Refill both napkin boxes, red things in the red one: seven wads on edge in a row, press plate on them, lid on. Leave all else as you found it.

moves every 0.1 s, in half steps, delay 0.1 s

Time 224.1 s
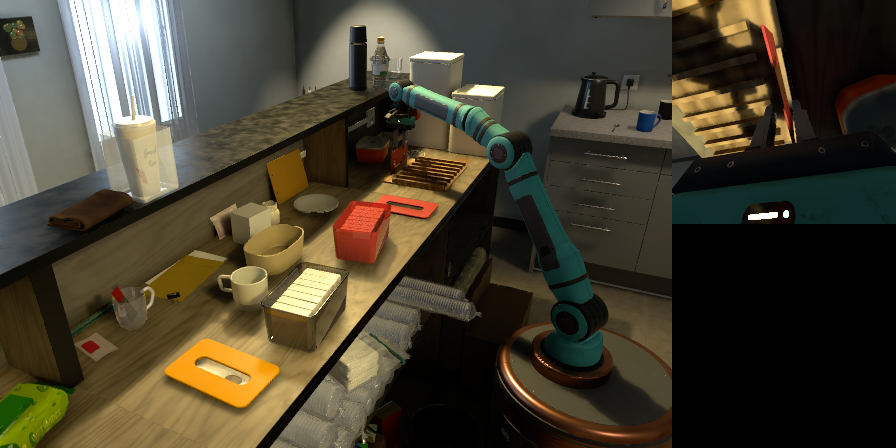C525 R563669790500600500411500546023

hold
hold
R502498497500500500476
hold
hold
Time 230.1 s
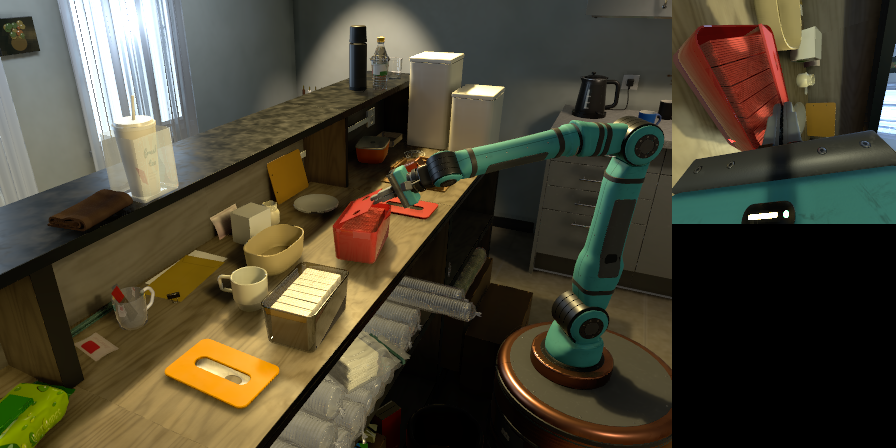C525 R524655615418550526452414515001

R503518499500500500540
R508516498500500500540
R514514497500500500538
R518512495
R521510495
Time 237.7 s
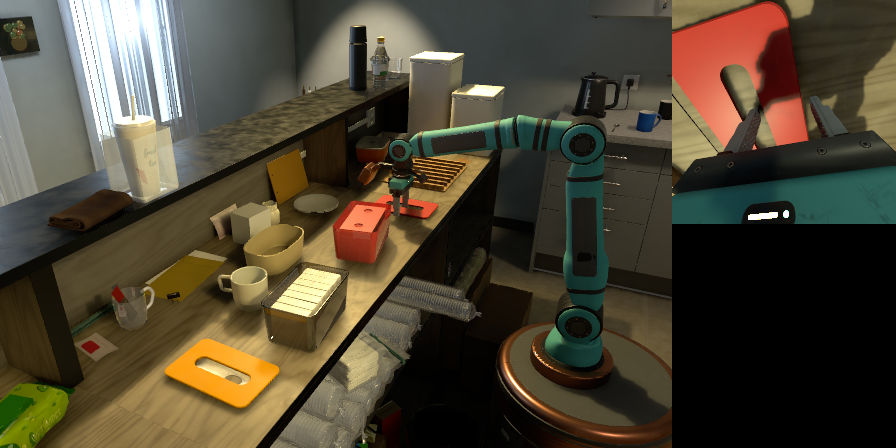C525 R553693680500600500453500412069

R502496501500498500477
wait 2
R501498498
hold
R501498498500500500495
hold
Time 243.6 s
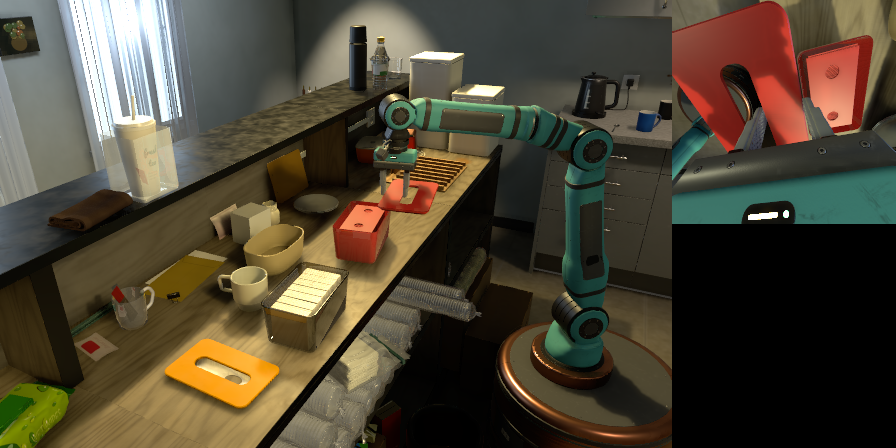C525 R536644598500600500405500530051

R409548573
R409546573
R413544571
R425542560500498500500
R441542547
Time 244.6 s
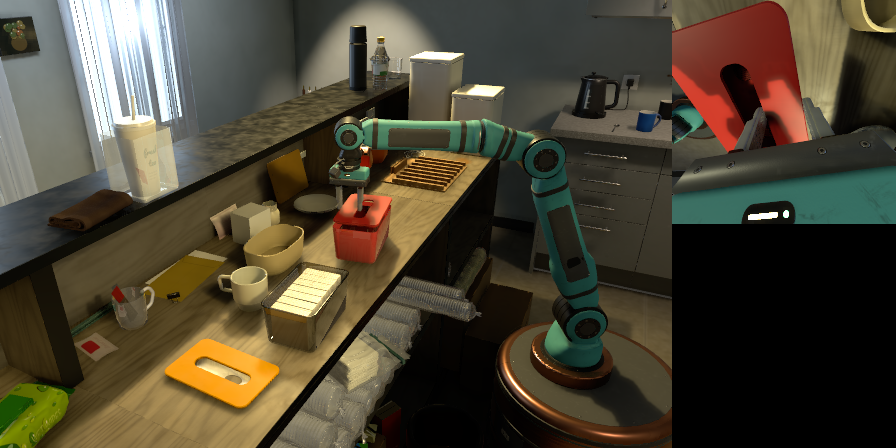C525 R507664620500600500404501529051

hold
hold
R503500499
R503506499
R503510499
R503512499
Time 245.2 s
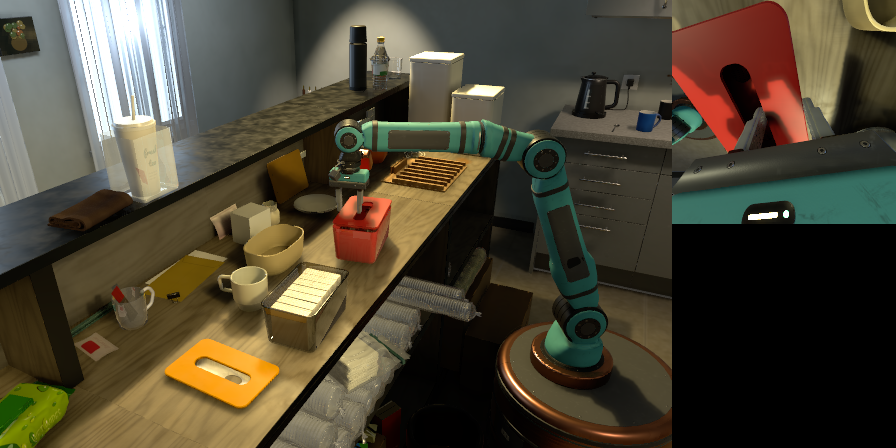C525 R507666620500600500404500529051

R503510499
R503508499
hold
hold
hold
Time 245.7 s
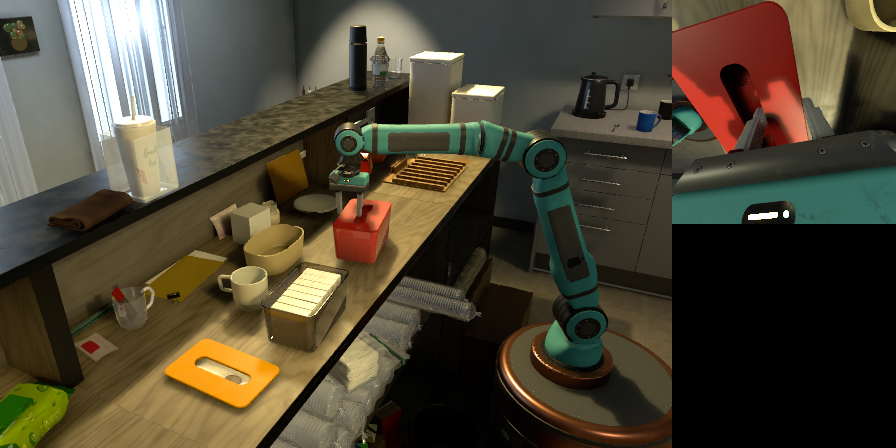C525 R507668619500600499404500529051

R503500502503500499513
hold
hold
hold
R504492501
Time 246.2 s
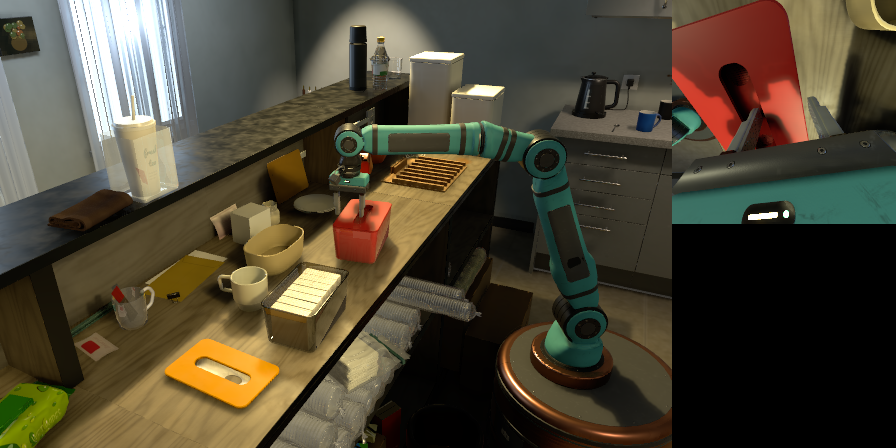C525 R507668620500600500404500529064

R504470501
R504448501
R509440501499494502500
R515450503499486502500
R517470504500474500500
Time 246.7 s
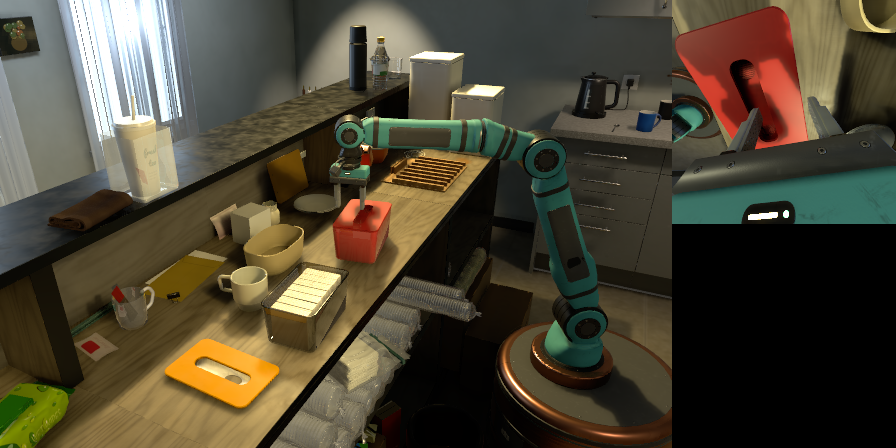C525 R508661620500600500404500528064

R515482503500464500506
R513494502500456500500
R513496502500454500500
R515496503500454500500
R515496503500454500500
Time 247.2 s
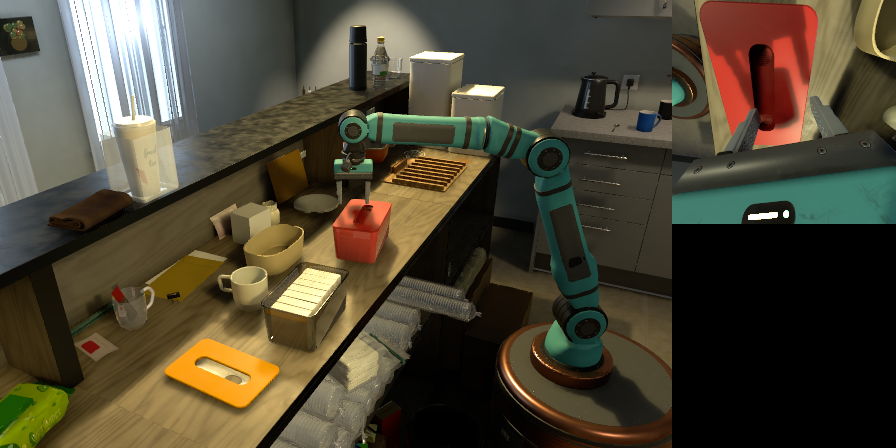C525 R510658620500600500400500500070

R515498503500454500500
R516500501500454500500
R518500502500454500500
R518502502499454502500
R518500502499454502500
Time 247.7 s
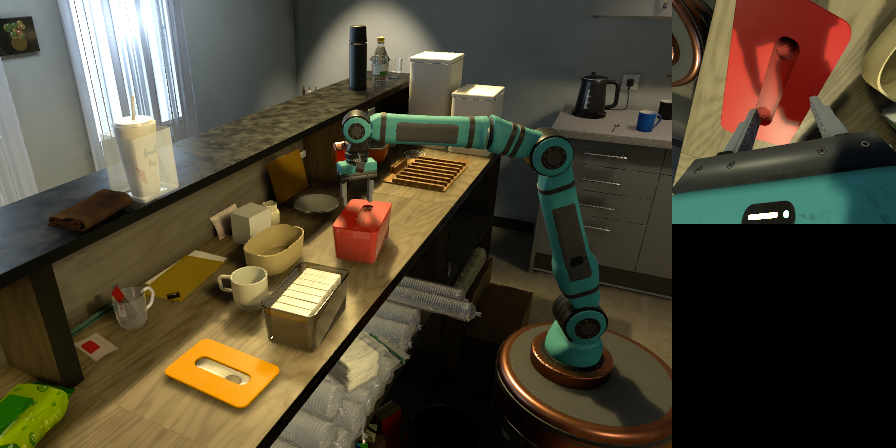C525 R513659620500600500406501466070

R518502502499454502500
R518502502500454500500
R518502502500454500500
R518500502500454500500
R518500502500454500500
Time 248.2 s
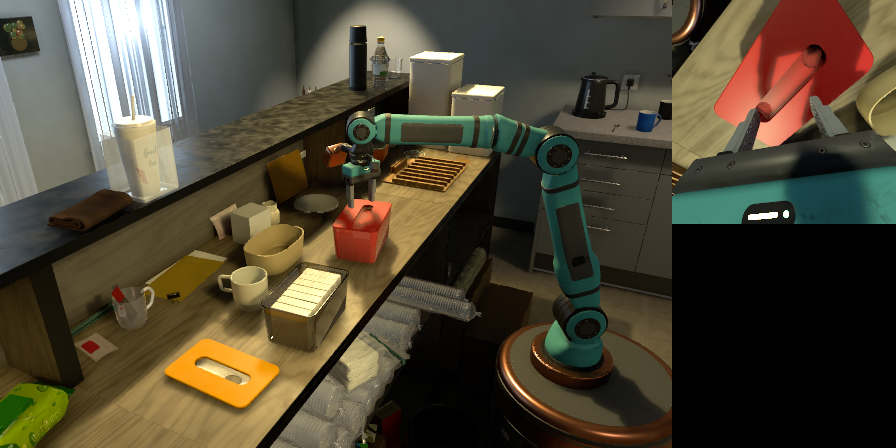C525 R516660621500600500423500436070

R518502502500460500500
R515502503500466500500
R511500502500478500500
hold
hold
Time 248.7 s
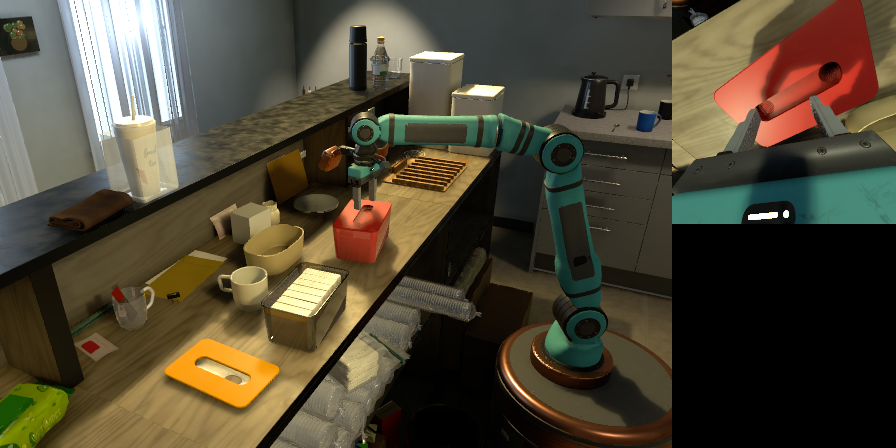C525 R519660621500600500442500419070

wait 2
B499505501
B497515502
B495527502
B493538503
B491547505
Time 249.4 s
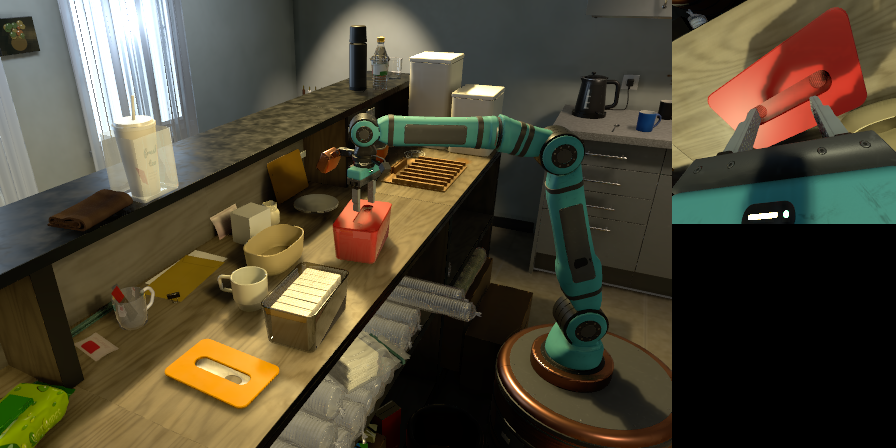C525 R517660616500600500442500418070

B489555506
B488562506
B487567507
B486570507
B486570507
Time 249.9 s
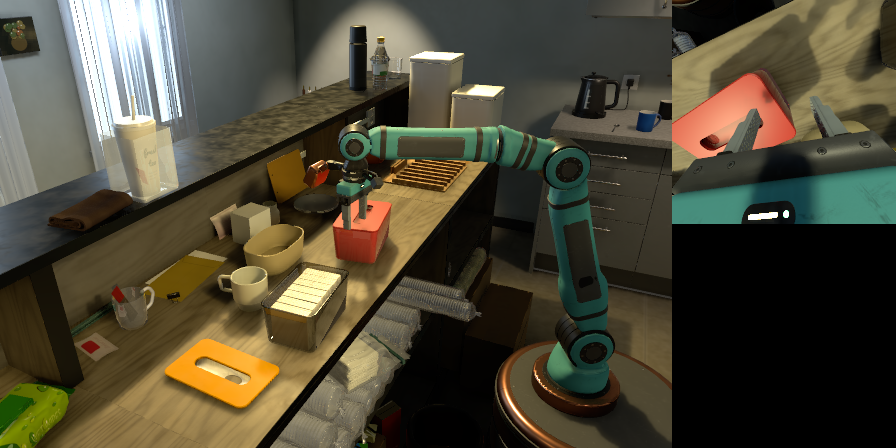C525 R509660584500600500444500417070

B486569507
B487566508
B487562507
B489556506
B491547505
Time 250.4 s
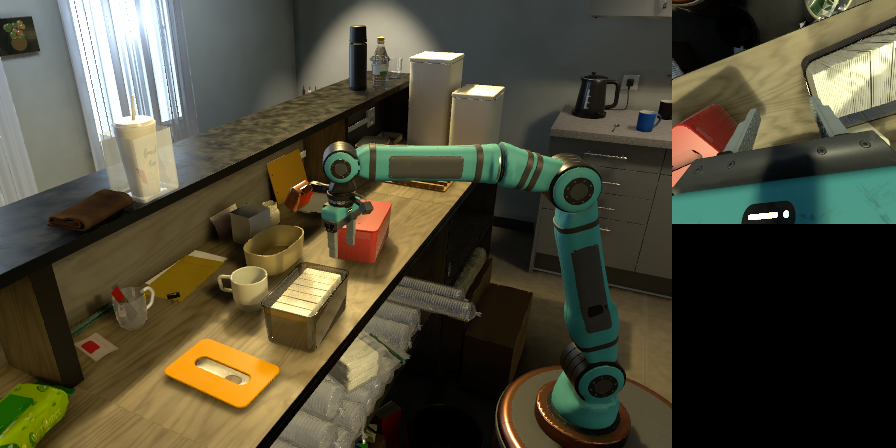C525 R500661544500600500446501416070

B493538504
B494527503
B497516501
B499508501
B503513502
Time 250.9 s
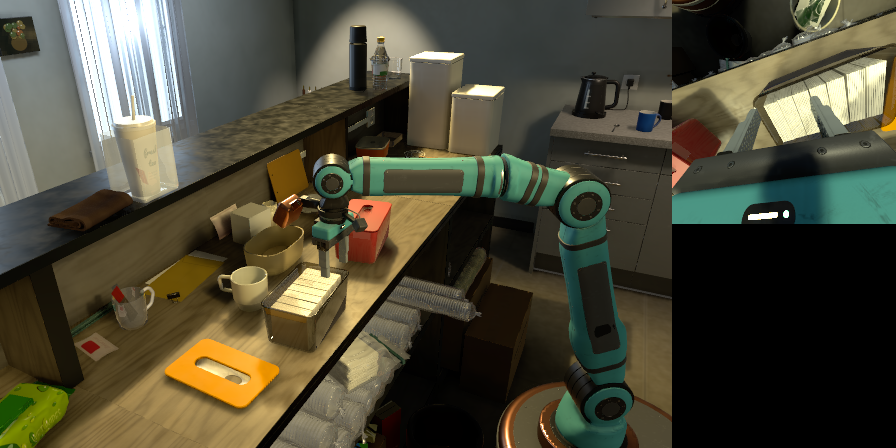C525 R496660524500600500447501415070

B506528503
B509544505
B510553506
B510553506
B509547505
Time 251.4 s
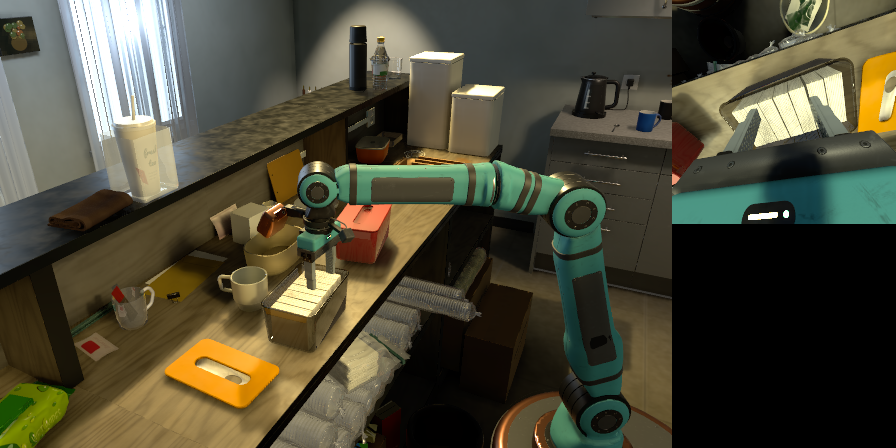C525 R487661509500600500448500414070

B507534504
R504496505499500502500 B504518502
B504510502
B510516502
B519531504
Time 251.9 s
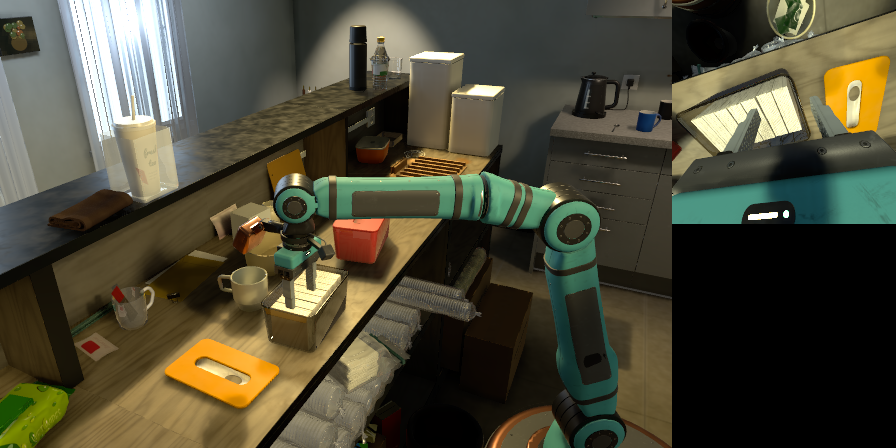C525 R478660494500600500449500414070

B526543505
R499500494 B528549505
B528549505
B524543505
B518531504
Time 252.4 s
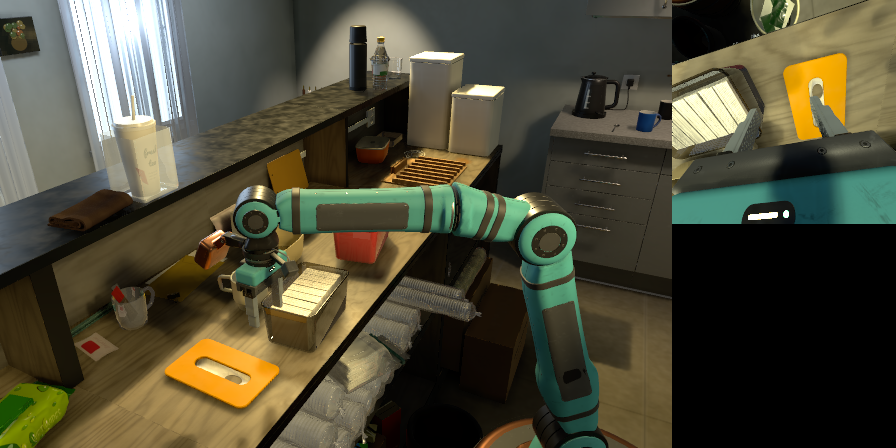C525 R459661476500600500451500413070

B510516502
hold
hold
hold
hold
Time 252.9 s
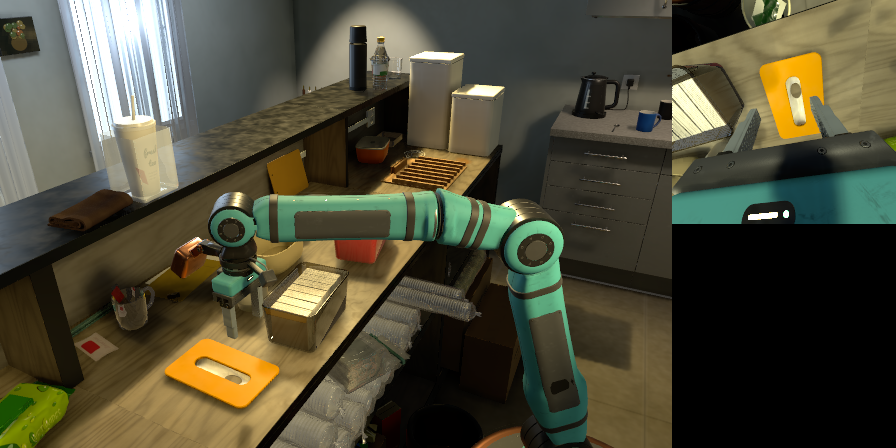C525 R452660469500600500451500413070

R500500500
hold
hold
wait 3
R485516494
R465536491
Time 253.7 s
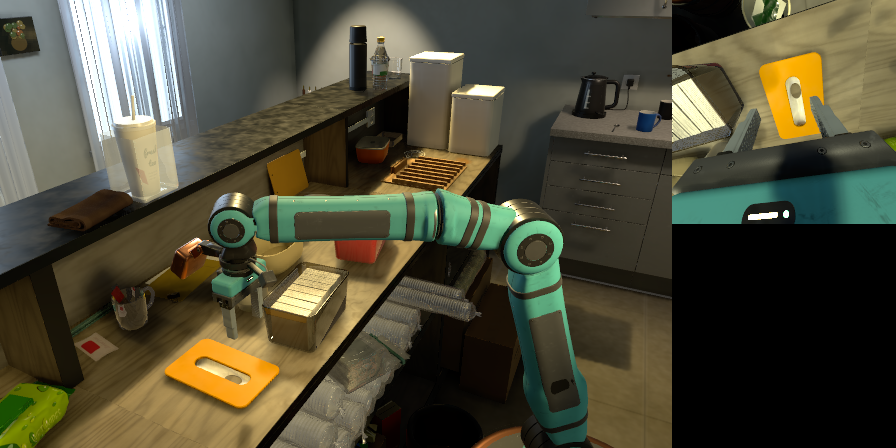C525 R452661469500600500451500413070

R439562483
R424578480
R419584476
R423584478
R441580484
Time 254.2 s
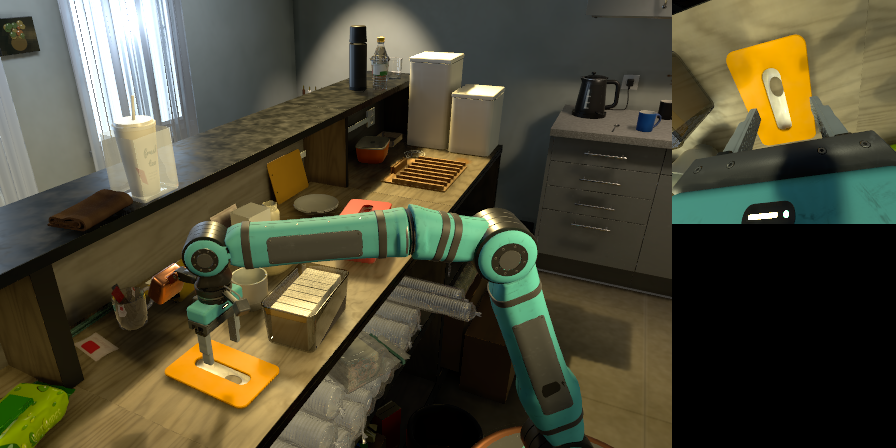C525 R438675465500600500452500412070

R462576491
R485564497
R497552501
R502534501
R502522501
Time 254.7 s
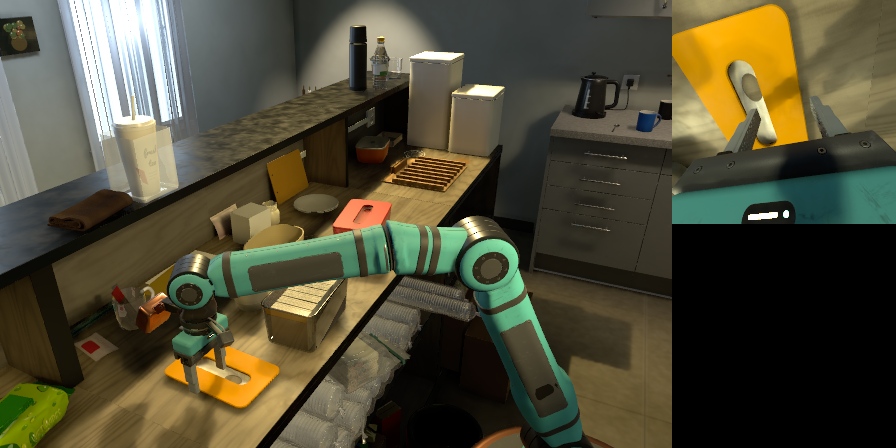C525 R431690463500600500452500413070

R502510501
hold
hold
R503496499500500500476
hold
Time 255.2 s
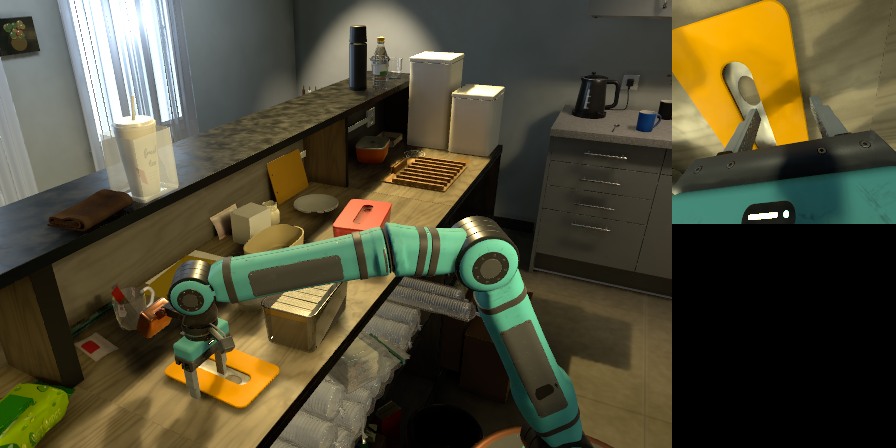C525 R431692463500600500451500413068

R502498501
hold
hold
R503498502500500500494
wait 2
R501478498
R498460492
R490456476
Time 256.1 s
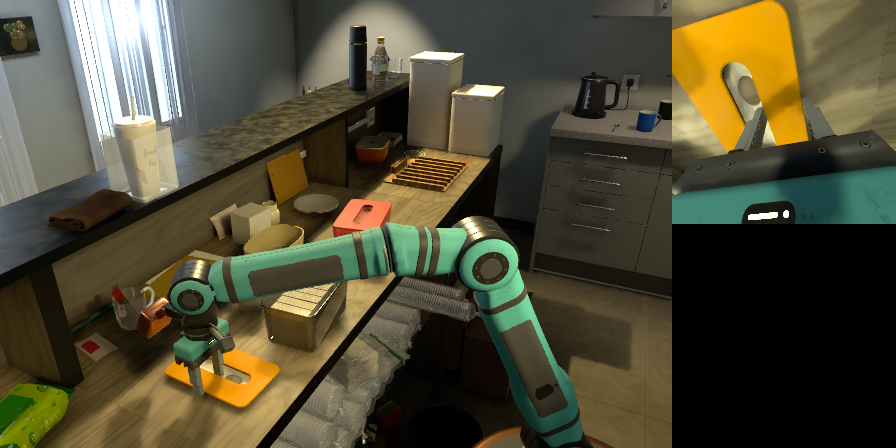C525 R431692463500600500451500413051

R480466455
R467482429
R455492406
R450496393
R448496389
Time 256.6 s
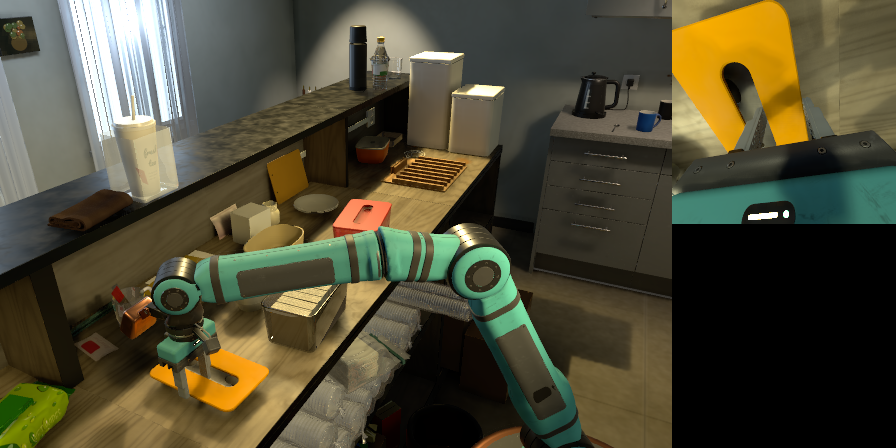C525 R426686452500600500451500413051

R451496391
R454496401
R463500419
R473506440
R484518463
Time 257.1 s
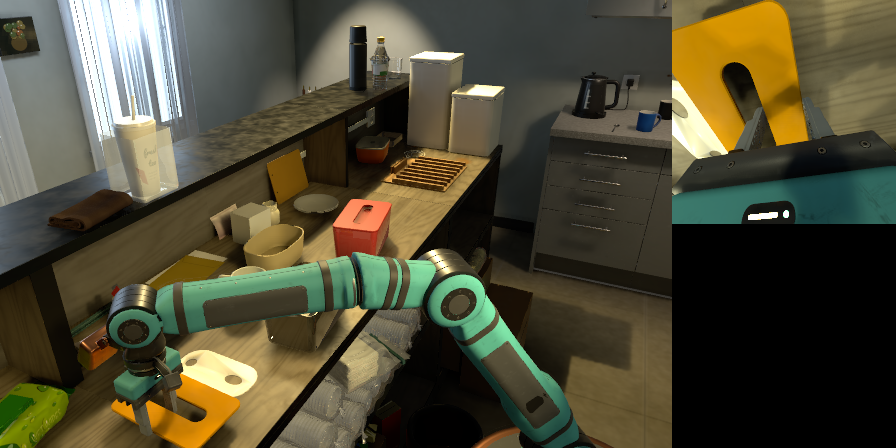C525 R415686430500600500452500413051

R494526481
R499528494
R503524499
hold
R502506501500502500513
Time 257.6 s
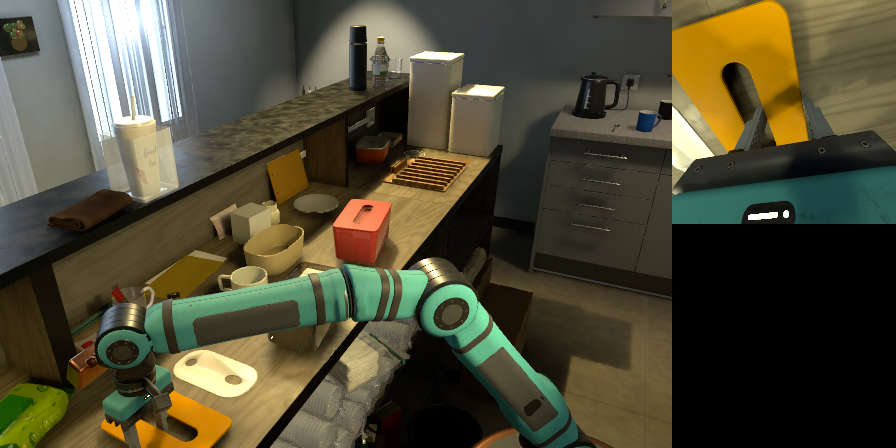C525 R413692425500600500451500413051

hold
hold
hold
hold
hold
R503472502
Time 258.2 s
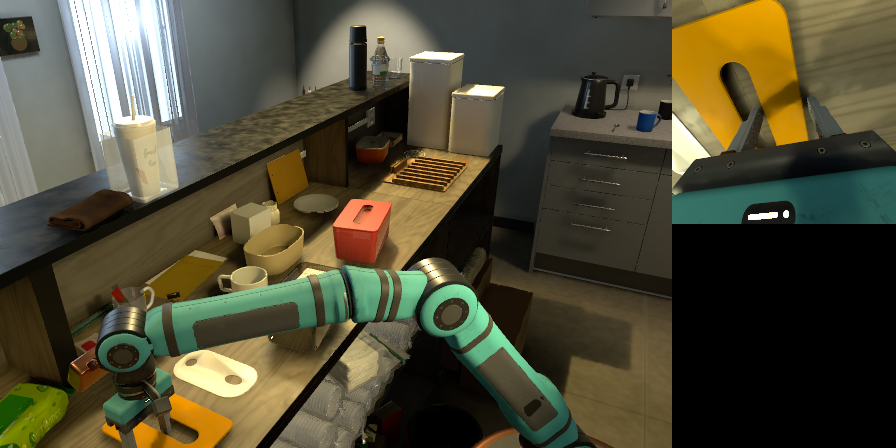C525 R413693425500600500451500413064

R505448506
R512432521
R523436540
R537450569
R548462593500498500540
